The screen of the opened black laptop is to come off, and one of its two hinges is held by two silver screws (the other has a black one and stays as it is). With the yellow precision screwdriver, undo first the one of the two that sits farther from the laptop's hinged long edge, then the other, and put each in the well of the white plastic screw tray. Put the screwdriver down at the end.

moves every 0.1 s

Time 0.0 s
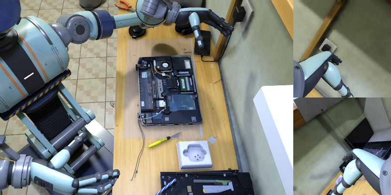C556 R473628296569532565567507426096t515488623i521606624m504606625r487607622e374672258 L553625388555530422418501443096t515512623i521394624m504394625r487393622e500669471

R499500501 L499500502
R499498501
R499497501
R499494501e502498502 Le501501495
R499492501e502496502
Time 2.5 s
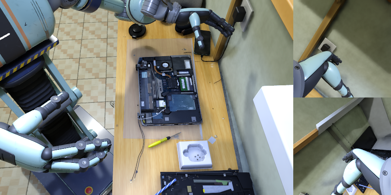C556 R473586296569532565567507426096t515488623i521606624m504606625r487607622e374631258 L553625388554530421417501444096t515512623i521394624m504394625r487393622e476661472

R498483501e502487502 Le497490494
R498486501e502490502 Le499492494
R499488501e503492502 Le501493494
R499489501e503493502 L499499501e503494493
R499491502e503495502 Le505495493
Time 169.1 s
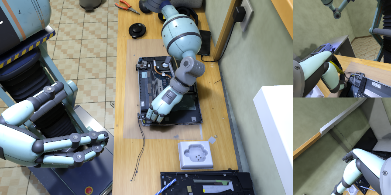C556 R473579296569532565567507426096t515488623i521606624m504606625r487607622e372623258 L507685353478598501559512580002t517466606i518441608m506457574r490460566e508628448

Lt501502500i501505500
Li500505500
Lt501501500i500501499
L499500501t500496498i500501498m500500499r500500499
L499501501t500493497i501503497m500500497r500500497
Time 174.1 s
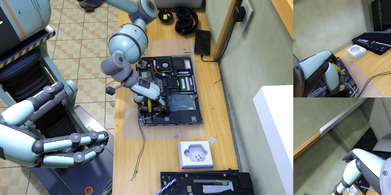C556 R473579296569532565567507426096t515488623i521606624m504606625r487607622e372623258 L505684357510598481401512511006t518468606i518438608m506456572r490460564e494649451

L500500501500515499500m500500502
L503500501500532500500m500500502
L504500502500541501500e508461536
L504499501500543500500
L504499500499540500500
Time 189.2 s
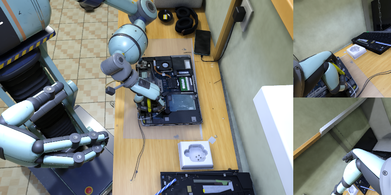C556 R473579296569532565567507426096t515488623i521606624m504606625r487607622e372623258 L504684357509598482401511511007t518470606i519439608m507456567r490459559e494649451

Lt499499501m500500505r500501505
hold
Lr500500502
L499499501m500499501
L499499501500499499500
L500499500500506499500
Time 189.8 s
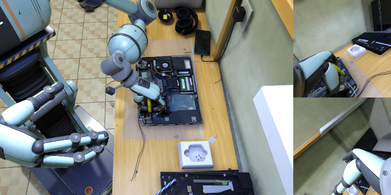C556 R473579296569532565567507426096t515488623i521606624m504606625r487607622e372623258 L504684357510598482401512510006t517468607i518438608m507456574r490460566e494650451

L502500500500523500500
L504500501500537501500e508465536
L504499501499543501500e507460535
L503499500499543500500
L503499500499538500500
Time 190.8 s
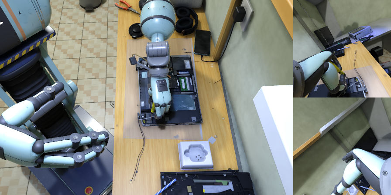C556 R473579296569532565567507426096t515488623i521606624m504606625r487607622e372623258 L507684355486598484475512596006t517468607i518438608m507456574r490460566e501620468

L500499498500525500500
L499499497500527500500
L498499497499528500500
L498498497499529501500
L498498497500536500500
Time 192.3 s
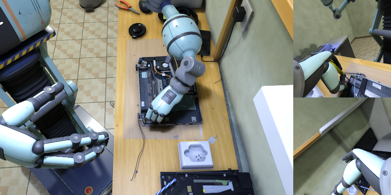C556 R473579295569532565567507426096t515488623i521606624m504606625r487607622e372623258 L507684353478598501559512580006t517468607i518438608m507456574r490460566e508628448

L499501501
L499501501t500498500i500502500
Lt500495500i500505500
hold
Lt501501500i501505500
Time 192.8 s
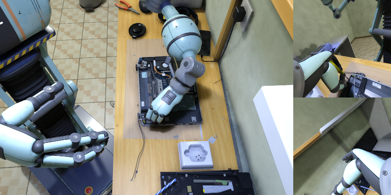C556 R473579296569532565567507426096t515488623i521606624m504606625r487607622e372623258 L507685353478598501559512580002t517466607i518441608m507456574r490460566e508628448

Li501505500
Lt500502499i500505500
L499500501t500499499i500501499
L499501501t500495498i500501498m500500498r500500499
Lt501492497i501503497m500500497r500500497
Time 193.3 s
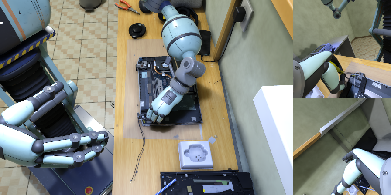C556 R473579296569532565567507426096t515488623i521606624m504606625r487607622e372623258 L507685353478598501559512580001t518467606i519444608m507456574r490460566e508628448

L499501501
L498501501i501505498m500500497r500500497
L498501501m500500497r500500497
Lm500500497
Lm500500497r500500497
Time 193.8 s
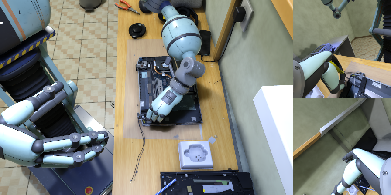C556 R473579296569532565567507426096t515488623i521606624m504606625r487607622e372623258 L507685353478598501559512580001t518466606i519445607m507456568r490460561e508629447

L497501501500500498500m500500497r500499497
L494501502500500493500
L491501502500500488500m500500497r500499498
L489501502499499486500
L490501502500496487500m500500497r500499498
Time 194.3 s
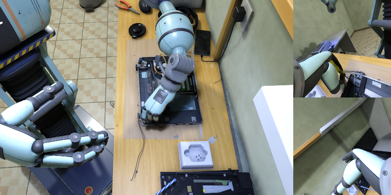C556 R473579296569532565567507426096t515488623i521606624m504606625r487607622e372623258 L505685353496600500559502581001t518466606i519445607m507456564r490458557e507626451

L494502502501481492500
L498502501501467497500
L500502502500461500500
L501502503499460500500
L500502502500460500500
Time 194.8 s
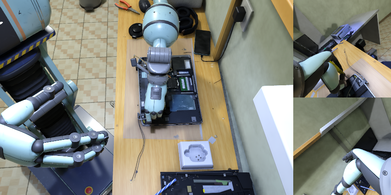C556 R473579296569532565567507426096t515488623i521606624m504606625r487607622e372623258 L505685353501600500501500600000t518466606i519444608m507456563r490458556e505624459

L500502502500459500500
L501502502500459500500
L501502503500459500500
L500502503500459499500
L500502503500460499500
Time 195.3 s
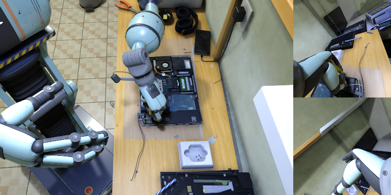C556 R473579296569532565567507426096t515488623i521606624m504606625r487607622e372623258 L505685353500600500431500573000t518466606i519444608m507456563r490458556e502633456

L500501503500460499500
L500501503500460499500
L500502503500459500500
L500501502501466500500
L499501502501481499500i501506497m500499500r500499500
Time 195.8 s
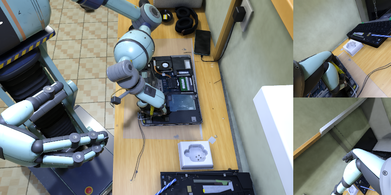C556 R473579296569532565567507426096t515488623i521606624m504606625r487607622e372623258 L506685354499600500401499514000t518466606i519444608m507456563r490458556e498649440

hold
hold
L499500502500497500500
L499500502500494500500t500491496i501509495
L500500501501493500500t500490496i502510494
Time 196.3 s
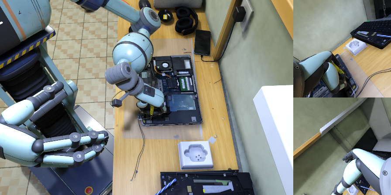C556 R473579296569532565567507426096t515488623i521606624m504606625r487607622e372623258 L506685355499600500400499507001t518466606i519445608m507455563r490457556e497651438

L500499501501494500500t500489495i502511493
L499499502500496499500
L499498501t501489495
L499498501500500500500
L499497500
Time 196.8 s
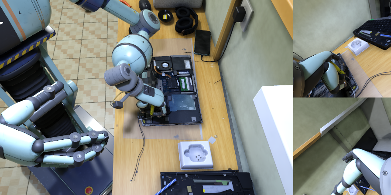C556 R473579296569532565567507426096t515488623i521606624m504606625r487607622e372623258 L506684355499600501400499501000t517465606i524446608m507455563r490457556e496652436

L499497500
L499497501
L499496501
L499496501t503489494
L499496501
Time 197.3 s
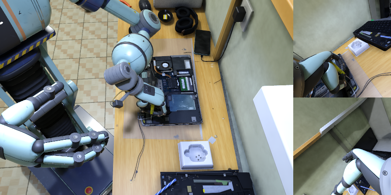C556 R473579296569532565567507426096t515488623i521606624m504606625r487607622e372623258 L506683355500600500400500501000t517465606i524446608m507455563r490457556e497651435

L499496501
L499496501
L499496501
Lt504488495i497511493
hold
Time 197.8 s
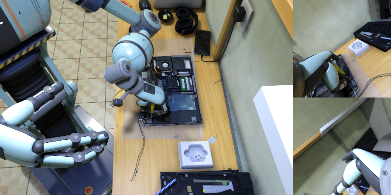C556 R473579296569532565567507426096t515488623i521606624m504606625r487607622e372623258 L506681355500600500400500501000t519465607i521445608m507455563r490457556e497651435

hold
Lt502488494i502510494
hold
L500499500499500500500
L502499499498500500500t501489494i499511492
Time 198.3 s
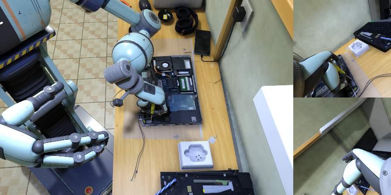C556 R473579296569532565567507426096t515488623i521606624m504606625r487607622e372623258 L506681354500600499400500501000t519465607i523445608m507455563r490457556e497651435

L507498499495500500500
L513498497492499500500
L518497495489499499500
L523497494485499499500
L526497493483499499500
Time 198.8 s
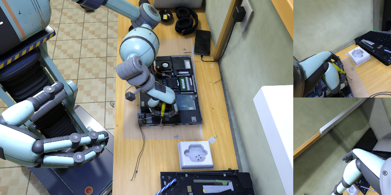C556 R473579296569532565567507426096t515488623i521606624m504606625r487607622e372623258 L516680350500598479400500500000t519465607i522445608m507455563r490457556e497649442

L528497492483499500500e501494512
L529498491483499500500
L529498491482499499500
L528500491482499499500
L527503492483499499500
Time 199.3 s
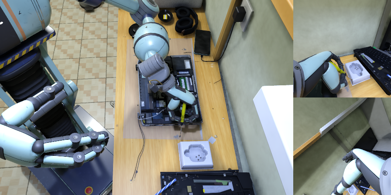C556 R473579296569532565567507426096t515488623i521606624m504606625r487607622e372623258 L533680344501586449400500498000t519465607i522445608m507455563r490457556e495647451

L525506492484499499500
L523509492485499499500
L519511494487499500500e496510490
L514510495491499499500e498508489
L509508497494499499500
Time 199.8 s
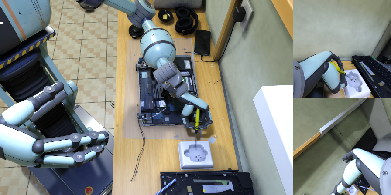C556 R473579296569532565567507426096t515488623i521606624m504606625r487607622e372623258 L544685339502573431400500497000t519465607i522445608m507455563r490457556e492650453

L504506499496499500500t503489494i499512492
L501503500
hold
Li501510493
hold
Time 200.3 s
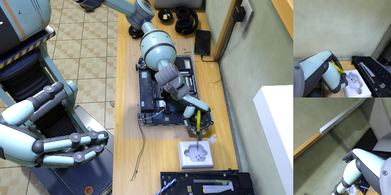C556 R473579296569532565567507426096t515488623i521606624m504606625r487607622e372623258 L545686338503571430400500496001t521465607i520445608m507455563r490457556e491652452

hold
hold
hold
hold
L498498502
hold
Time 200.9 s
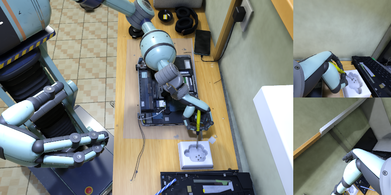C556 R473579296569532565567507426096t515488623i521606624m504606625r487607622e372623258 L545686338503571430400500496001t521465607i521445608m507455563r490457556e491652452

hold
hold
L499502502
L499505503
L498507504
L498508505
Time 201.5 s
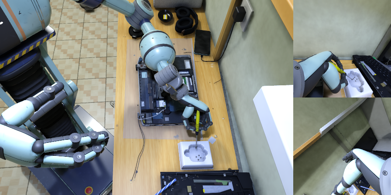C556 R473579296569532565567507426096t515488623i521606624m504606625r487607622e372623258 L544689340503571430400500496001t521465607i521445608m507455563r490457556e490652453

L499506504
L499504503
hold
Lt500489495i500511493
hold
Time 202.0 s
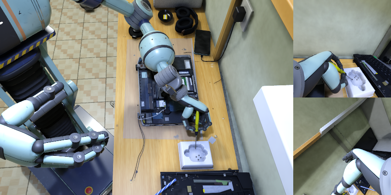C556 R473579296569532565567507426096t515488623i521606624m504606625r487607622e372623258 L544690340503571430400500496000t520465607i521445608m507455563r490457556e489653453

hold
hold
hold
hold
L499497505
L498495508
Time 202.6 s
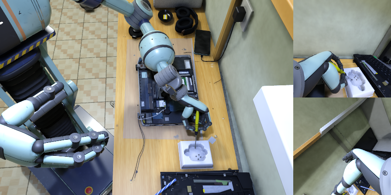C556 R473579296569532565567507426096t515488623i521606624m504606625r487607622e372623258 L544690341503571430400500496000t520465607i521445608m507455563r490457556e489652454

L498495509
L498494509
L498494510
L498494510
L499493507
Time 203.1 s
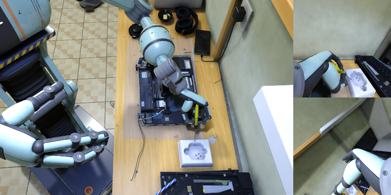C556 R473579296569532565567507426096t515488623i521606624m504606625r487607622e372623258 L544687345503571430400500496000t520465607i521445608m507455563r490457556e489650458

L499493505
L498495503
hold
hold
hold
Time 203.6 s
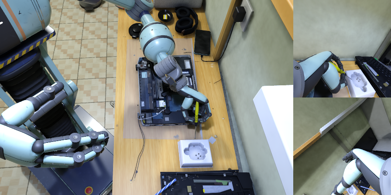C556 R473579296569532565567507426096t515488623i521606624m504606625r487607622e372623258 L544685346503571430400500496000t520465607i521445608m507455563r490457556e490648460

hold
hold
hold
hold
hold
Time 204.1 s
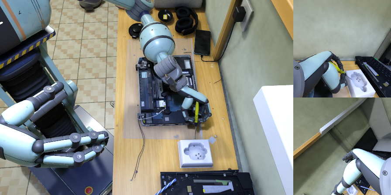C556 R473579296569532565567507426096t515488623i521606624m504606625r487607622e372623258 L544685346503571430400500496000t520465607i521445608m507455563r490457556e490648460

hold
hold
hold
hold
hold
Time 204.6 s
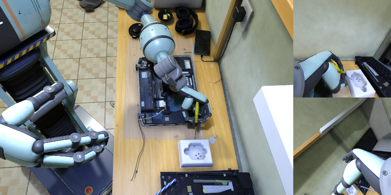C556 R473579296569532565567507426096t515488623i521606624m504606625r487607622e372623258 L544685346503571430400500496000t520465607i521445608m507455563r490457556e490648460

hold
hold
hold
hold
L498498502501503499500
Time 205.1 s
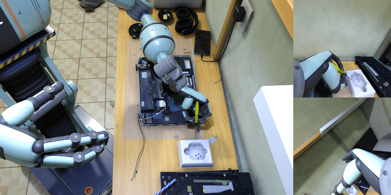C556 R473579296569532565567507426096t515488623i521606624m504606625r487607622e372623258 L544685346503571430400500496000t520465607i521445608m507455563r490457556e490648460

L495497503502506497500
L491494504504511495500
L487492505507516493500
L485490505509520491500
L482490505510522490500e517473503
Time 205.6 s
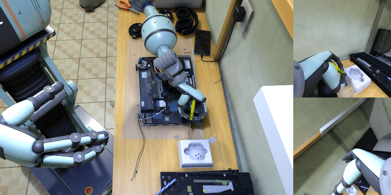C556 R473579296569532565567507426096t515488623i521606624m504606625r487607622e372623258 L539683348494578438403510521000t520465607i521445608m507455563r490457556e494639465

L481491506509523490500e516472502
L480492506509523490500t503489495i500511492
L478492505510523490500
L477494504510524490500
L477495503510524490500t501488494i502510494
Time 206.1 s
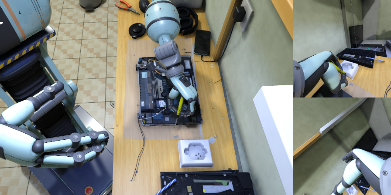C556 R473579296569532565567507426096t515488623i521606624m504606625r487607622e372623258 L528679350488590458425520564001t521466607i519445608m507455563r490457556e500624469

L476496502510523490500
L474498503510524489500
L473500503510524489500
L473503503510524490500
L472504502510523490500
